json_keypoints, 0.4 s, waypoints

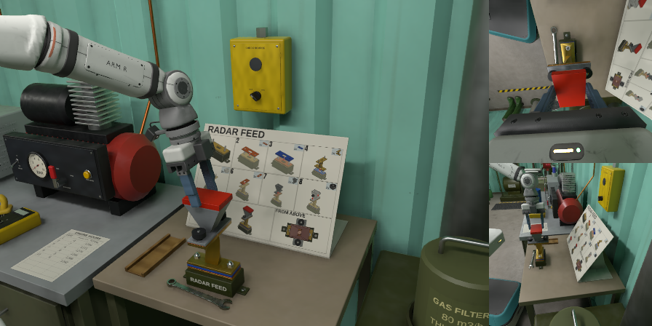R 549 -48 228, 9 -21 -97, 95 32 2, 57. Camera 68 -677 612, 64 67 -38, 71 -71 -5
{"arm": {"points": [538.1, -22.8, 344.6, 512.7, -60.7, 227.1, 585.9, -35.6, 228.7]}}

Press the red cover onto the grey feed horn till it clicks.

{"arm": {"points": [539.4, -25.2, 324.3, 519.3, -60.9, 206.8, 581.8, -39.6, 208.2]}}
